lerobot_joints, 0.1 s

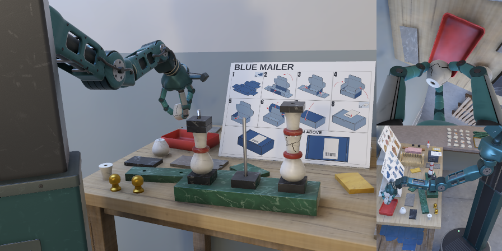R joints 36 53 47 -15 -45 -152, 634 -417 119, 28 -13 -95, -52 81 -27, 46, tips 0 -31 152, 27 15 152, -28 16 152. Torso joints 669. Base. Camera -714 -151 428, 95 -20 -25, -22 -97 -6
{"j1.pos": 36.1, "j2.pos": 53.4, "j3.pos": 46.7, "j4.pos": -14.5, "j5.pos": -45.5, "j6.pos": -151.7, "grip.pos": 31, "thumb_x.pos": 0.0, "thumb_y.pos": -30.5, "thumb_z.pos": 152.0, "index_x.pos": 26.7, "index_y.pos": 15.4, "index_z.pos": 151.8, "middle_x.pos": -28.1, "middle_y.pos": 16.2, "middle_z.pos": 152.3, "t1.pos": 669.0, "forward.pos": 0.0, "left.pos": 0.0, "turn_left.pos": 0.0}

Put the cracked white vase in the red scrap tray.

{"j1.pos": 36.1, "j2.pos": 53.5, "j3.pos": 48.0, "j4.pos": -14.2, "j5.pos": -46.7, "j6.pos": -152.1, "grip.pos": 21, "thumb_x.pos": 0.0, "thumb_y.pos": -5.5, "thumb_z.pos": 140.9, "index_x.pos": -7.2, "index_y.pos": 1.5, "index_z.pos": 133.8, "middle_x.pos": 6.9, "middle_y.pos": -2.8, "middle_z.pos": 132.3, "t1.pos": 644.1, "forward.pos": 0.3, "left.pos": 0.0, "turn_left.pos": 0.0}
